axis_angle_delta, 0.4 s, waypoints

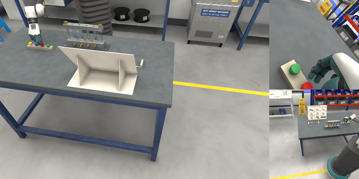R 446 -597 906, 0 0 -100, 97 -25 0, 26, tips 14 26 124, 24 68 125, 6 68 125, -10 40 66, -21 39 60. Base. Camera 1889 -591 1663, -61 35 -71, 49 87 1

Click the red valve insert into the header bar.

position: 0.1 0.1 -1.9; rotation: 0.36 -0.93 0.06 0.2; gripper: 2.6; thumb: 0.0 0.0 0.0; index: 0.0 0.0 -0.1; middle: 0.0 0.0 0.0; ring: 0.0 0.0 0.0; little: 0.0 0.0 0.0
base: 0.0 0.0 0.0
